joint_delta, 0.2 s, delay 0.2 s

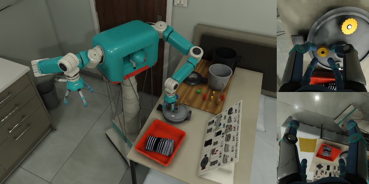R joints 54 105 -22 102 -66 115 114, 320 -495 450, 0 0 -100, 0 100 0, 126, tips 0 -73 123, 72 0 123, 0 72 123, -72 0 123. L joints 71 29 -82 95 -107 78 156, 405 67 66, 0 -1 -100, 27 96 -1, 39, tips 0 26 123, 26 0 123, 0 -26 123, -26 0 123. Torso joints 496. Base. Camera 1149 -697 1239, -59 40 -70, 59 81 -3

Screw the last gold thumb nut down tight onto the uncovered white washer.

Ri500500500r500500500 L491494494490492492496499t500499500i500500500m500500500r500500500 B500500500
